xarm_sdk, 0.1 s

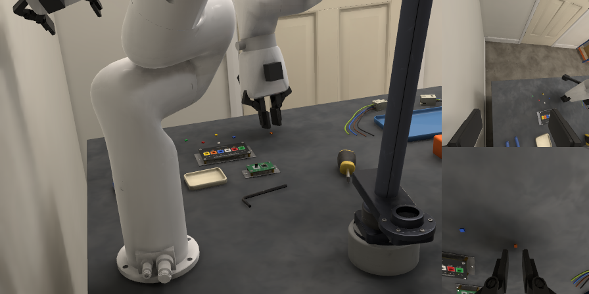R 502 83 43, -19 -8 -98, 38 -93 0, 20. L 447 460 310, 62 -22 -76, -1 -96 26, 89. Camera -698 258 508, 91 -5 -40, -9 -99 -8
right.set_servo_cartesian([501.8, 82.7, 43.3, -179.9, 11.9, 22.3])
right.set_gripper_position(191)
left.set_servo_cartesian([447.3, 460.4, 309.7, 160.8, -36.6, 10.9])
left.set_gripper_position(850)

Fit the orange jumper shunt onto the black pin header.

right.set_servo_cartesian([497.1, 81.3, 44.5, -179.8, 8.1, 27.3])
left.set_servo_cartesian([447.3, 460.2, 309.6, 160.8, -36.6, 10.9])
